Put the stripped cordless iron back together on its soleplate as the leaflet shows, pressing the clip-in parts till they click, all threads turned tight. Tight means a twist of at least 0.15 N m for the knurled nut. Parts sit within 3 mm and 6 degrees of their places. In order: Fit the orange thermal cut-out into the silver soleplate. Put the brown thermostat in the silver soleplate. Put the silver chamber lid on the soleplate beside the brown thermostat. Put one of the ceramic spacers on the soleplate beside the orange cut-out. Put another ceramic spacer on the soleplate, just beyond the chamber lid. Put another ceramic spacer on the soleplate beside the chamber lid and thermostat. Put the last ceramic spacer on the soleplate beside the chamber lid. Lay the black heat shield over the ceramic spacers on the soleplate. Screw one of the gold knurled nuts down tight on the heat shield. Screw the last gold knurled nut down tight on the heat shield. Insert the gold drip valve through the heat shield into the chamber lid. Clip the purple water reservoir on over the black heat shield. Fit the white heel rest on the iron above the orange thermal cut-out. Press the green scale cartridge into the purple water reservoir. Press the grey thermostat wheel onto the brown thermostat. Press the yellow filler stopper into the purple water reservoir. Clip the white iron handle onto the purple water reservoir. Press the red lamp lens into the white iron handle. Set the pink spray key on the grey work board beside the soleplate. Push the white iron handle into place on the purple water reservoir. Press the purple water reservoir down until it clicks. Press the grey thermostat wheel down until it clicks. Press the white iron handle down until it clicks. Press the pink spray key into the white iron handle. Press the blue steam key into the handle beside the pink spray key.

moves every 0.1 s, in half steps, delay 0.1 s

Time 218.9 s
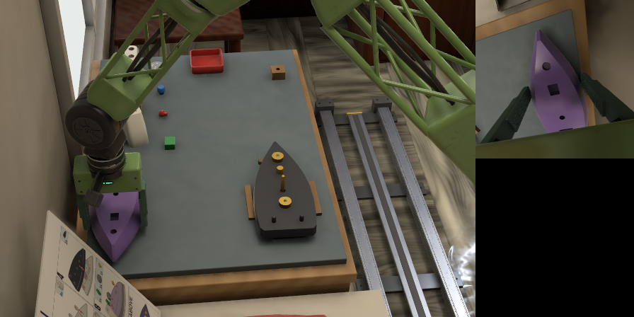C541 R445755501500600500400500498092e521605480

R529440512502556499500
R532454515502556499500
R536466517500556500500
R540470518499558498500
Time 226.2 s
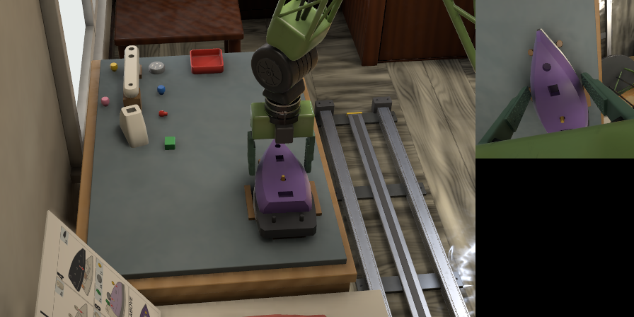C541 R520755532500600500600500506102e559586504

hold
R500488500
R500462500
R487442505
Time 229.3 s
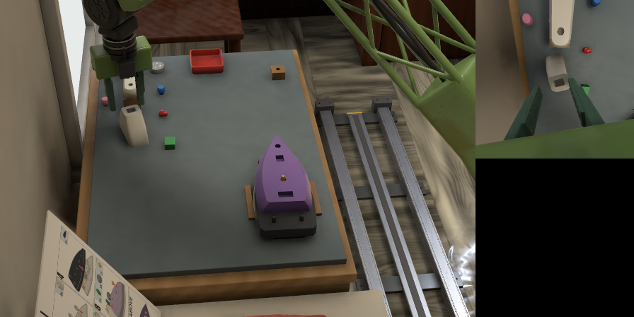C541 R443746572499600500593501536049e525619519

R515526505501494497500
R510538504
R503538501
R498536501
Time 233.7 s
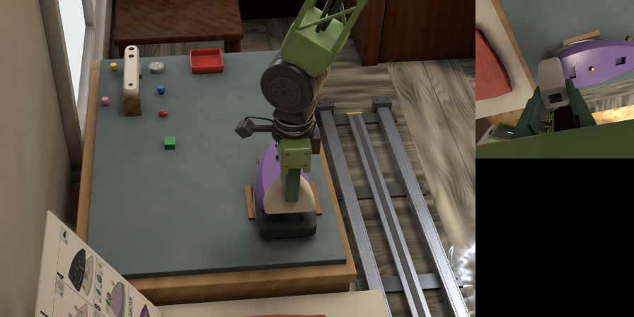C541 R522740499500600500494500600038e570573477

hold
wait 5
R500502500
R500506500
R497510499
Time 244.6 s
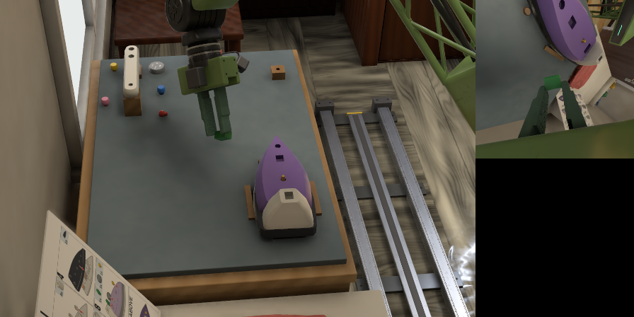C541 R495736530516573433581451466025e545604522

R556496448461478536500
R555496451461480536500
R555498451462482538500
R555500451463484540500
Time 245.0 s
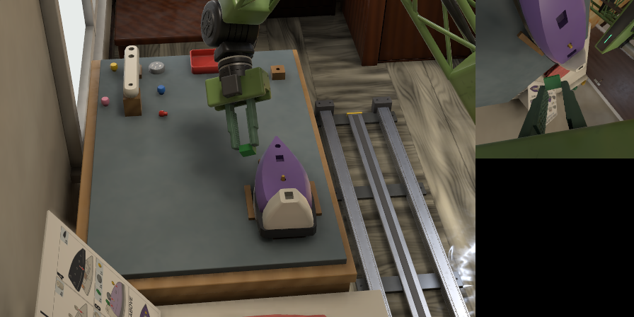C541 R507735518510555417595471492025e549605527

R561506448466486538500
R561514450471488534500
R547522463481494521500
R526528480491498508500
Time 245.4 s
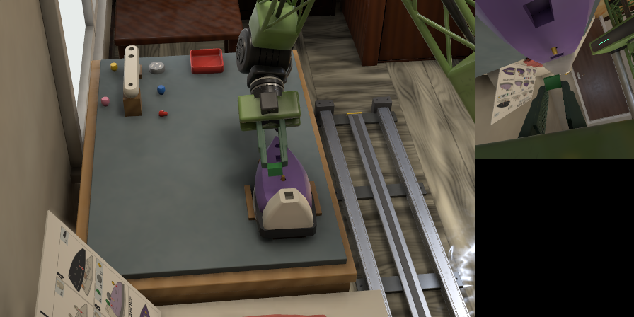C541 R519737507506536407600498505025e549609534

R511524491497498503500
R504516498
R500508500
hold
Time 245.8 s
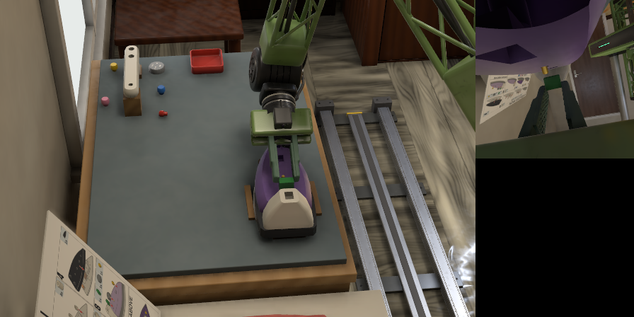C541 R522741506505534406600501506025e547611536

hold
hold
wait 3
R501508497
R501516497502500499500
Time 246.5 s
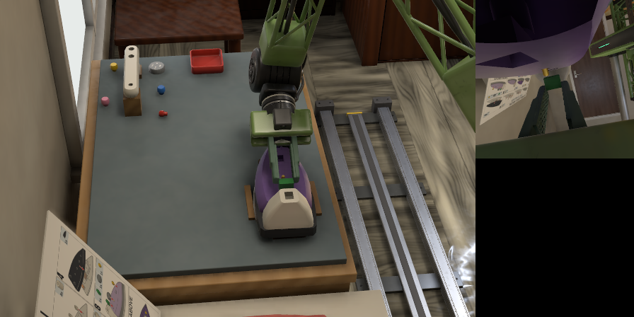C541 R522741506505534406600500506025e547612536

R499520498
R500516500
R500510500
hold
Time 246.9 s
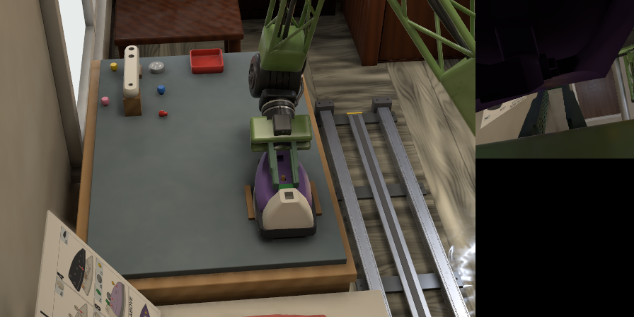C541 R522745505506534406600500506025e546614537

hold
R502508499
R502512499
R502516499
R502518499
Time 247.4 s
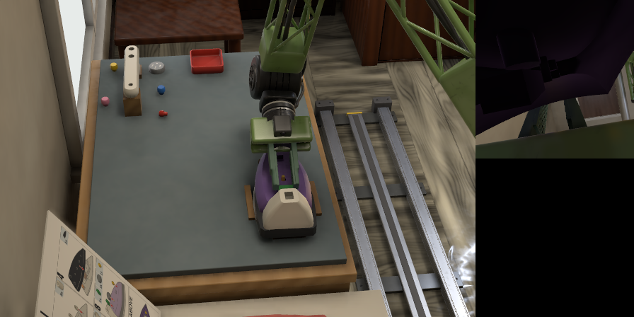C541 R522745505505534406600500506025e545615538

hold
hold
R502506499
R502502499
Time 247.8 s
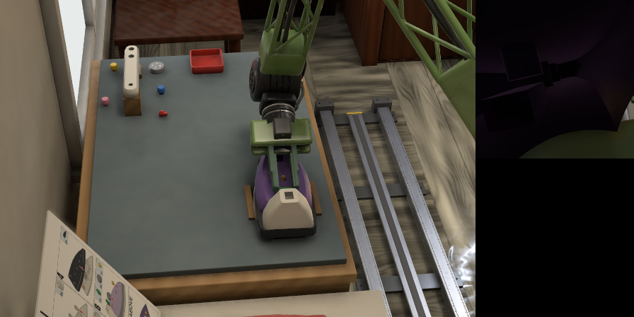C541 R522746505505534406600500506025e545615538

R502500499
hold
hold
R500500500499500498510
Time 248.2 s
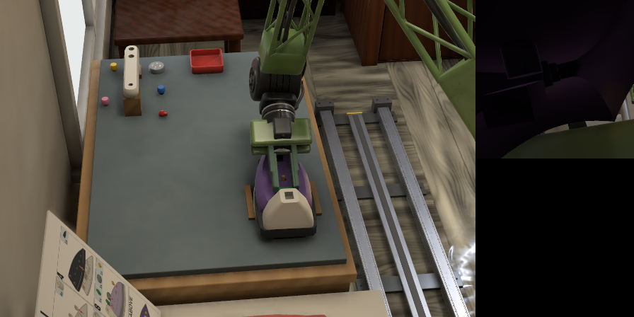C541 R522746505505535406600500506025e545615538

R500500500499500498507
hold
hold
R498490505
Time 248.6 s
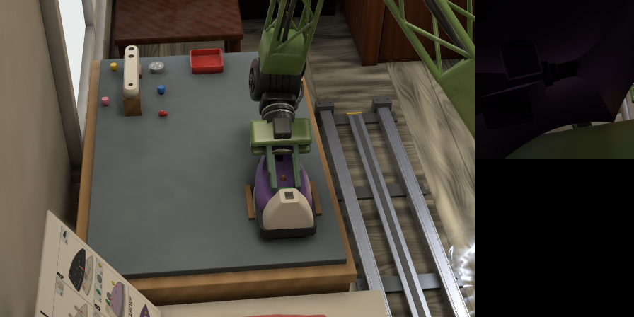C541 R522746505506535406600500506032e545615538

R492468512
R482460534504498505500
R466470562508496509500
R454484580514496512500
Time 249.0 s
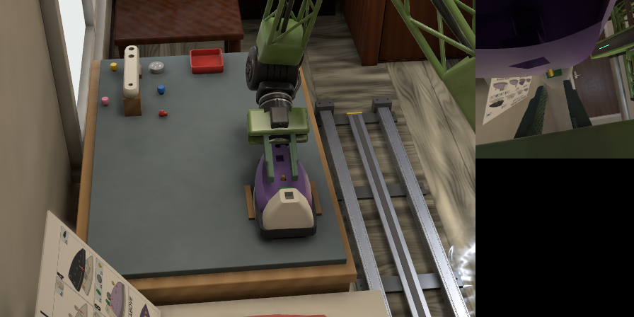C541 R519740511506537407600502507032e548611536

R450494586520494516500
R453498585522490521500
R453502583525488522500
R453504583526488521516
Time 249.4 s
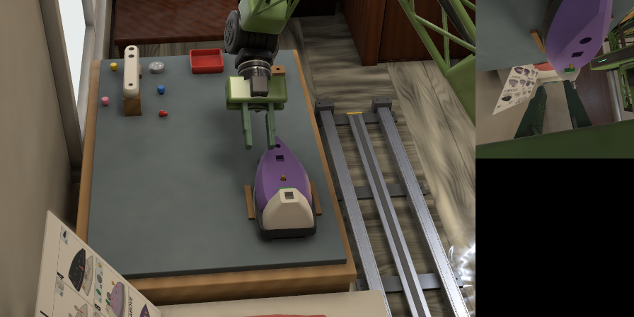C541 R508738530506551414598513514032e550611537

R455504582526486521500
R453506585525486522500
R453508583526486520500
R453508585527484517500
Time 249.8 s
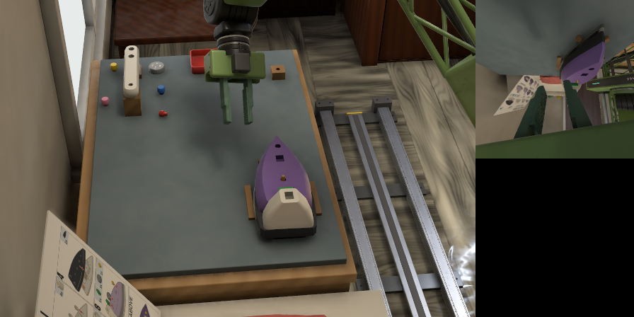C541 R498739549505567426593525528032e549612538

R453506583525482518500
R453508585525482518500
R453508585527482517500
R453508585529482516500
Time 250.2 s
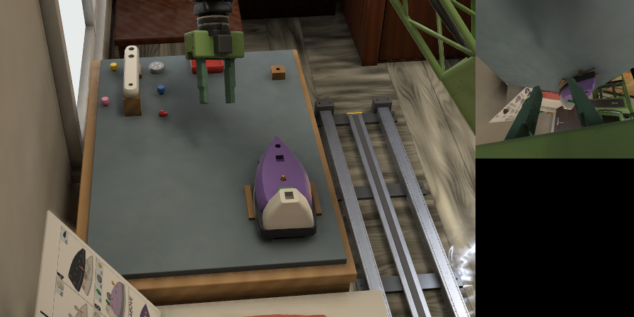C541 R488740568504581441584529545048e546616540

R453508585528480514500
R454510587527480512500
R452512588527478512500
R454512587526478511500
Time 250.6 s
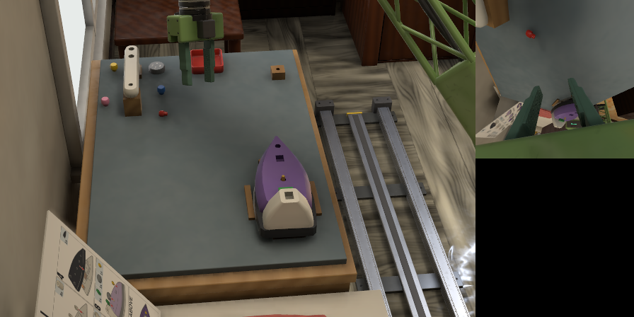C541 R478742587503591459573526563048e542622543

R454512587526478511500
R452514588527478508500
R452516588527478508500
R454522587527478508500
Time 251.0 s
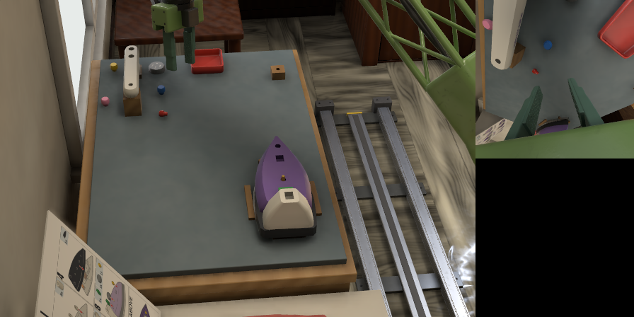C541 R467744606502597478559516579048e537630547

R453524589527478506500
R453532585523480503500
R456546580519484503500
R467550562514490503500
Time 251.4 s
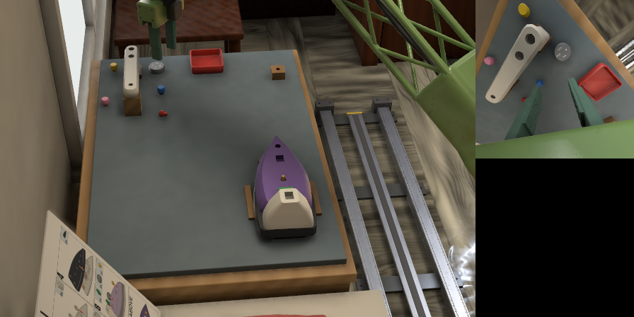C541 R457750625501600495546504589048e531644553

R482548534507494501500
R492536512
R497522503
R500512500
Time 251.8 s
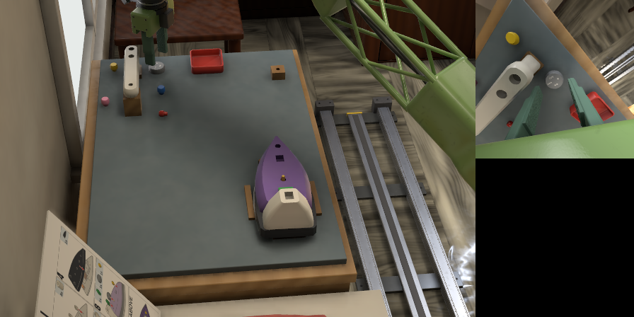C541 R454758632500600499542500591048e528651556

hold
hold
hold
hold
hold
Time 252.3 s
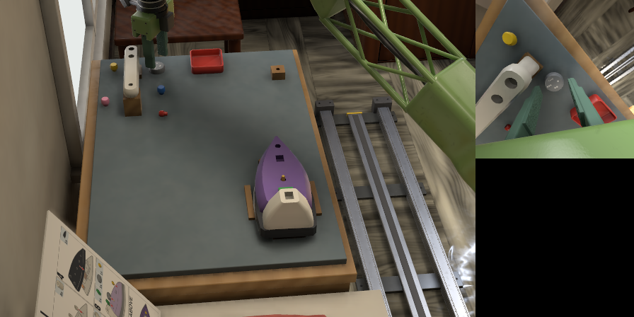C541 R454759632500600500542500591048e528651556

hold
R498514501
R497528499
R497530499502502499500
R499520498
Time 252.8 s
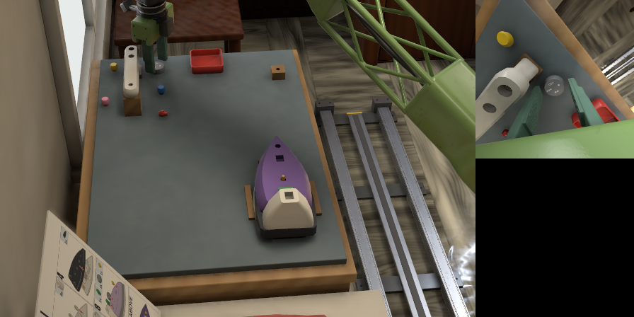C541 R453764632500600500543500590048e527653556

R500510500
hold
R500500500
R500502500500500500480
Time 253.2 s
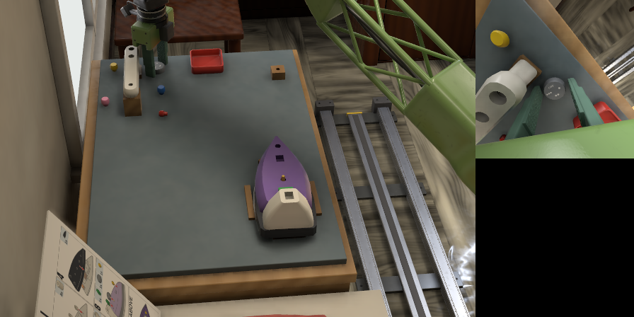C541 R453765632500600501543499590048e527653557

hold
R500500500
hold
hold
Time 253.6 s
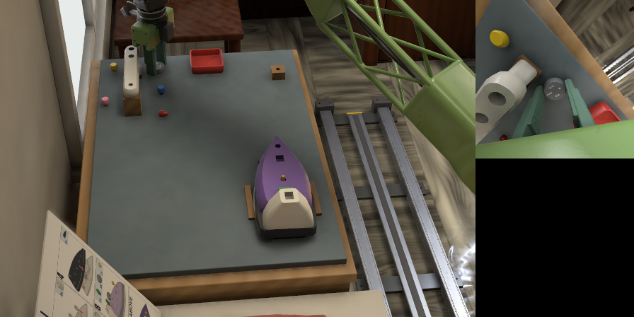C541 R453765632500600500543499590036e527653557

hold
hold
hold
R501474497
R505446491
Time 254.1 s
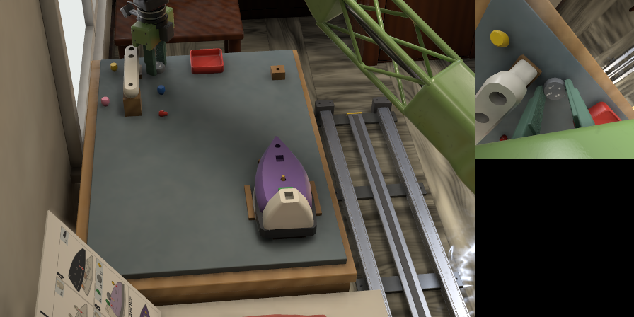C541 R453765632500600500543499590036e527652556

R514424477500502500500
R524424459500506500500
R535430439500510500500
R543442427498512501500
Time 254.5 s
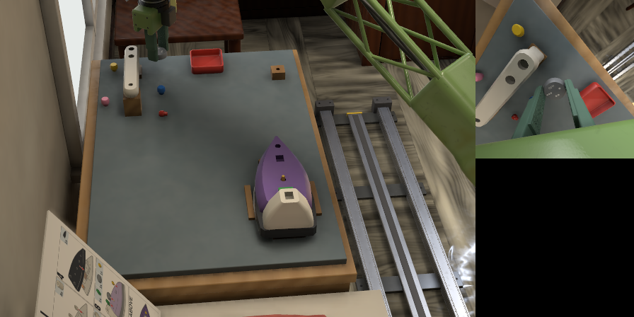C541 R457749625500600501546499589036e533635548

R547458421497512499500
R551468420499512498500
R551476415499512498500
R553482415500512500500
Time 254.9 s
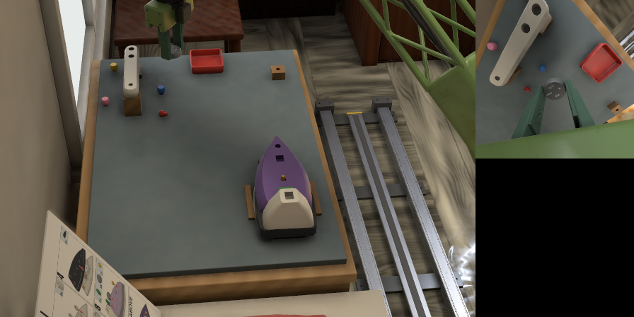C541 R468740607500600501554499584036e541617536

R551488415500514500500
R550490414497514499500
R552492413497512499500
R553496415499512498500
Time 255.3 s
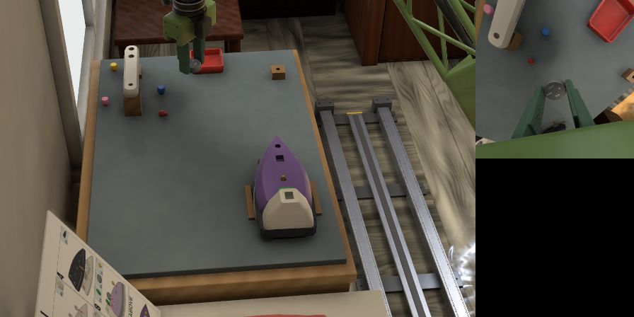C541 R479738588500600501562500578036e549603524

R552496413499514498500
R552500413497514499500
R553500415498512501500
R553502415500512500500
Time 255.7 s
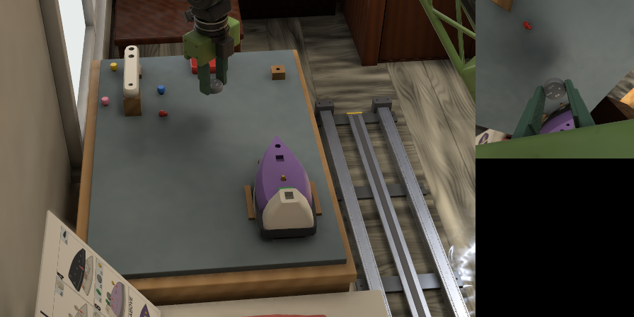C541 R491737568500600500570500571036e556592513

R552502413499514498500
R552502413499514498500
R553504415499512498500
R550504414500512500500
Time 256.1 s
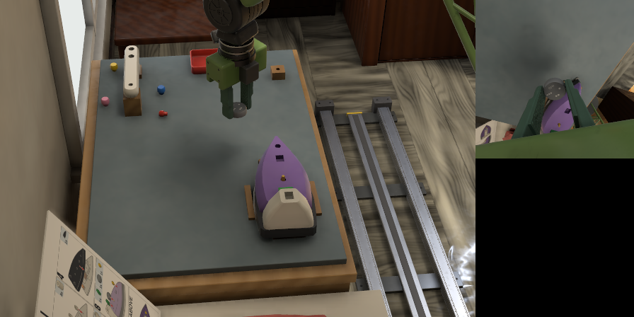C541 R503738549500600501577499564036e562584502

R550506414498512501500
R553510415497512499500
R550514418499508498500
R546520424500506500500
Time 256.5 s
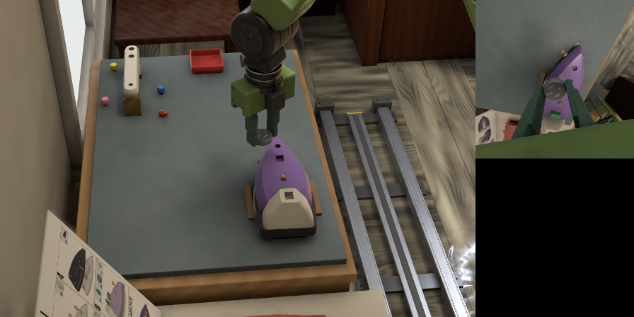C541 R514740530500600500582500557036e566579493

R533524445
R519524468
R507522486
R503514497
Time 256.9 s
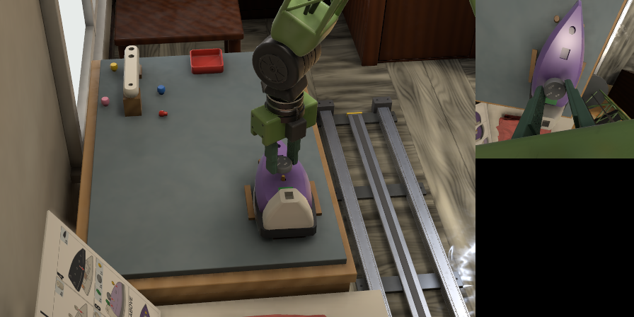C541 R520745519500600501584500555036e565579491

hold
hold
hold
hold
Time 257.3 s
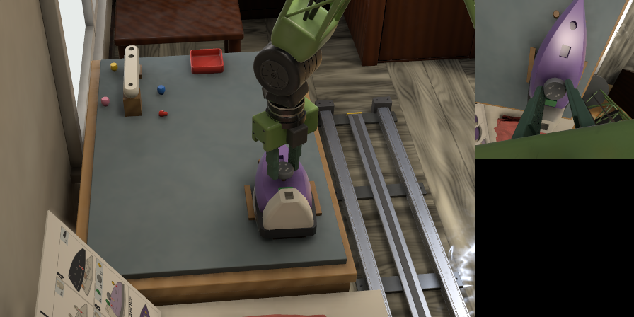C541 R520746519500600500583500555036e564579491

hold
R498500501
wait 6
R503508501
R504516500497500499500
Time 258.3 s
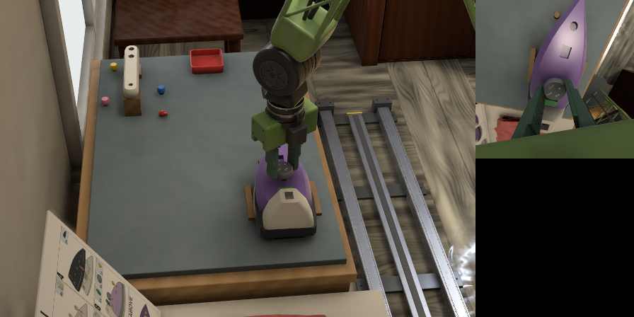C541 R520746519500600500583500555036e564580492

R502518499
R500516500
R500510500
hold
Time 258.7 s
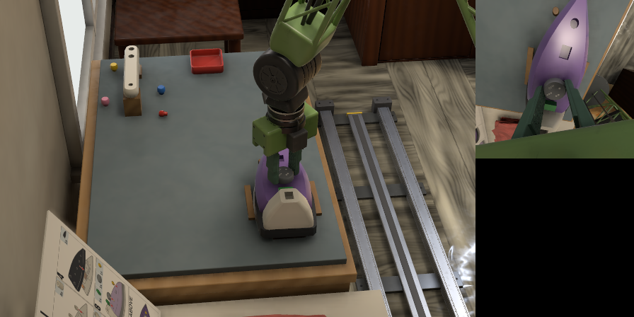C541 R521750519500600499584500555036e561582494

hold
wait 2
R500506500
R500512500
R500518500
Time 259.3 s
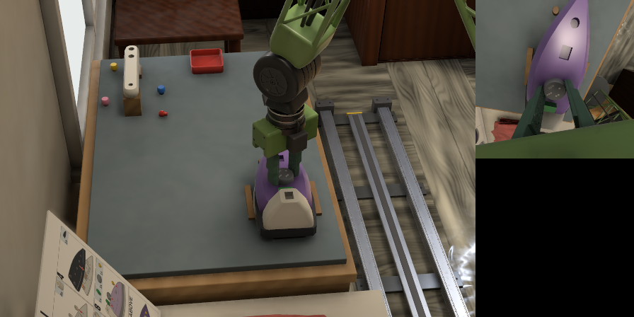C541 R521750519500600499584500555036e561582494

R500524500
R500524500
R500522500
R500512500
R500502500
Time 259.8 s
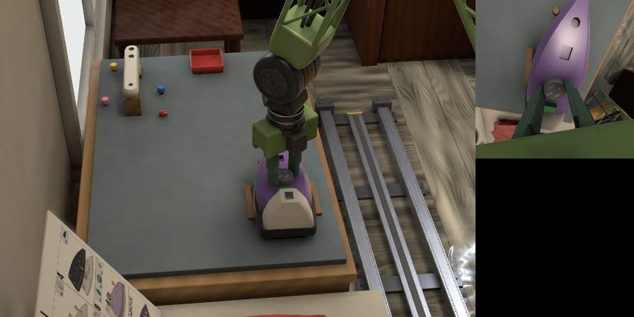C541 R521750519500600500583500555036e561582494

R500500500
hold
hold
R500500500500500500510
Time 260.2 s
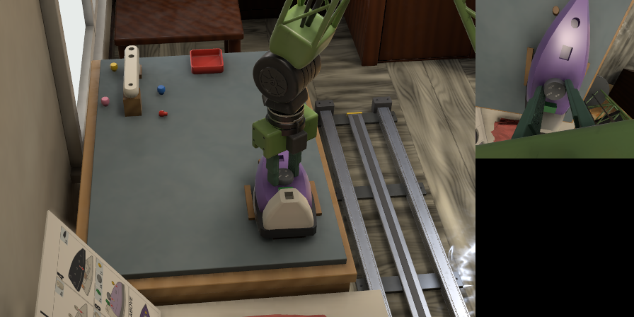C541 R521750519500600499583500555036e561582494

R500500500500500500509
hold
hold
R499486503
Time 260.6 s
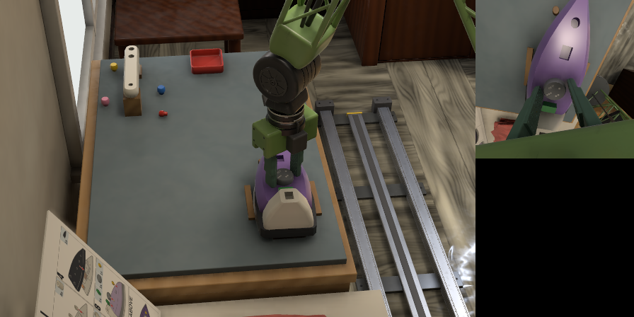C541 R521750519500600499583500555045e561582494

R494460507
R482446523
R459450548
R442462568500498500500
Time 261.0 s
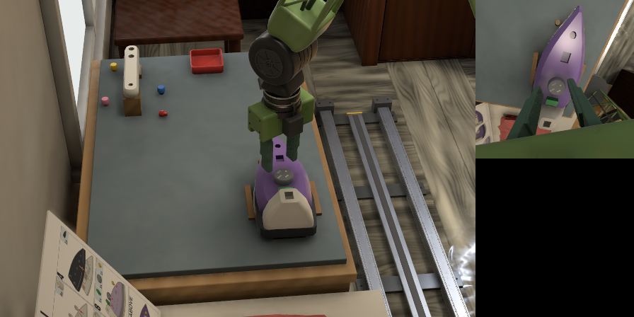C541 R516740525500600499583500555045e566579492

R437476577500494500500
R434486580500494500500
R432492581500494500500
R434496580503494501483
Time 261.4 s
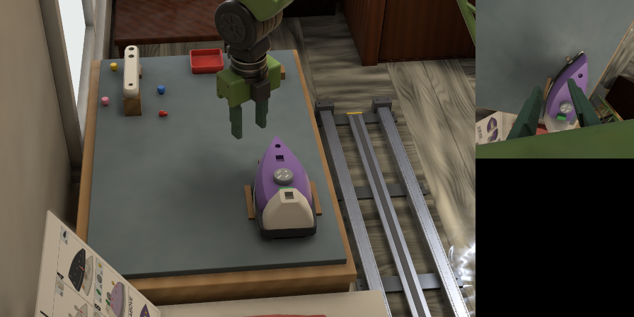C541 R501736542501600499581500559045e561584500

R434500580503494501500
R432500581501494502500
R432500581501494502500
R434502580500494500500
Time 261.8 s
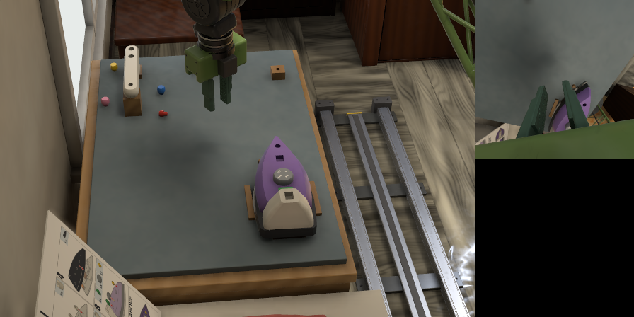C541 R487736561500600499578500562028e553592510

R434502580500494500500
R432502581501494502500
R433500578501494502500
R434502580503494501500
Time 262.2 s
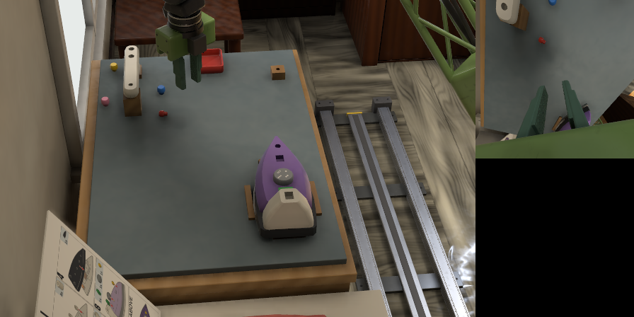C541 R472736578500600499575500566028e544604520

R435504582503494501500
R434502580500494500500
R431502579500492500500
R431504579501492502500
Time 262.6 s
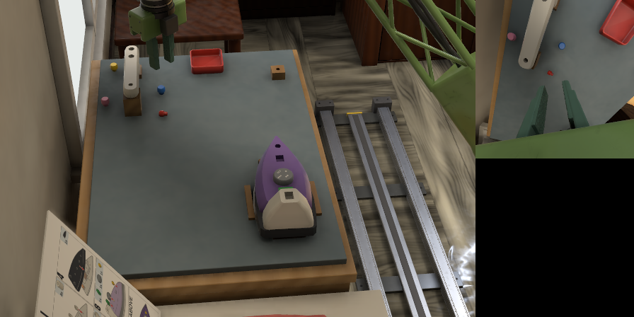C541 R457736597501600499571500570028e535619531

R434506580501494502500
R434510580501494502500
R434516580503494501500
R437524577503494501500
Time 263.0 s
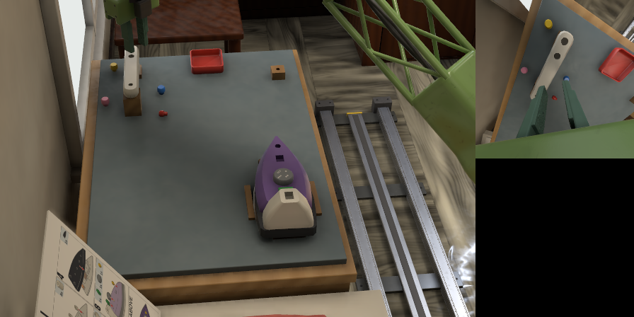C541 R443738614501600500568500573028e525639543

R443534570
R446544562500496500500
R453562553500496500500
R463574542501496502500
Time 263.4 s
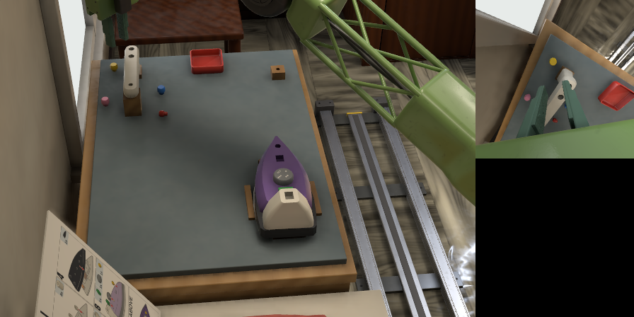C541 R431747628501600499565500576028e516666553

R480564524
R493544509
R498526501
R498516501
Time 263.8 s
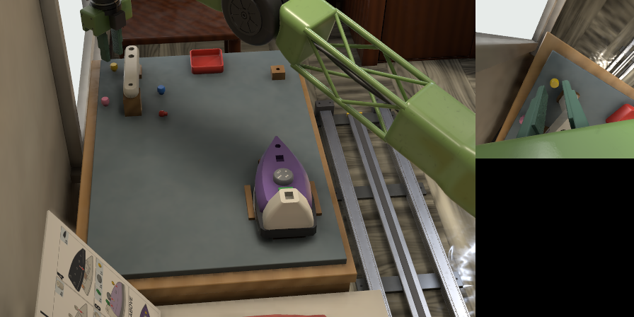C541 R428758632500600500565500576028e513677556

hold
R500500500
hold
hold
